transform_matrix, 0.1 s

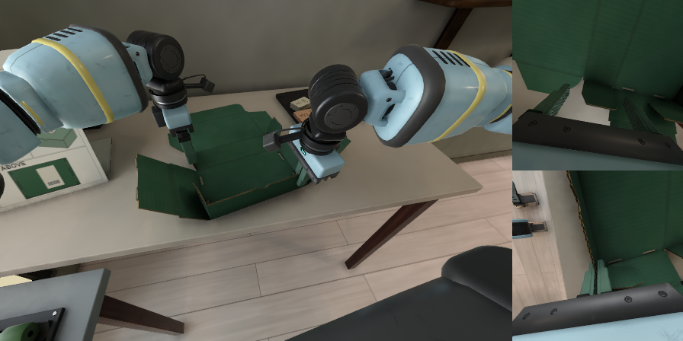R 477 -204 47, 13 1 -99, 99 10 13, 2. L 651 31 62, 0 0 -100, -99 -12 0, 96. Base. Head -17 48. Camera 233 -23 394, 64 -20 -74, -29 -96 0
right matrix: -0.101 0.986 0.134 0.477 0.995 0.101 0.011 -0.204 -0.003 0.135 -0.991 0.047; gripper: 0.002
left matrix: 0.121 -0.993 0.001 0.651 -0.993 -0.121 -0.005 0.031 0.005 -0.001 -1.000 0.062; gripper: 0.096
base: 0.000 0.000 0.000
head: -0.298 0.839

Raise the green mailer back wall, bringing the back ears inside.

right matrix: -0.103 0.994 0.022 0.482 0.994 0.104 -0.027 -0.204 -0.030 0.019 -0.999 0.041; gripper: 0.000
left matrix: 0.129 -0.992 -0.007 0.650 -0.992 -0.129 -0.002 0.032 0.001 0.007 -1.000 0.040; gripper: 0.056
head: -0.299 0.837
